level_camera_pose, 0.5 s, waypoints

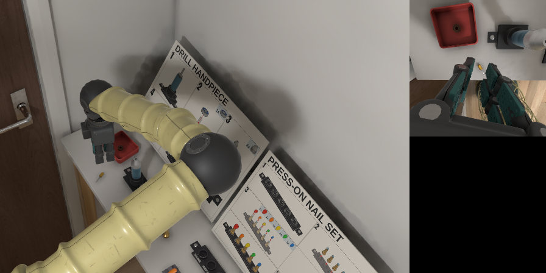R -184 1410 995, 0 100 0, 31 0 -95, 23. Camera 1505, 5 80 60, 100 -7 0
R454852499500600500531500405023

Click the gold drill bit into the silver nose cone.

R453865499500600499588500453023
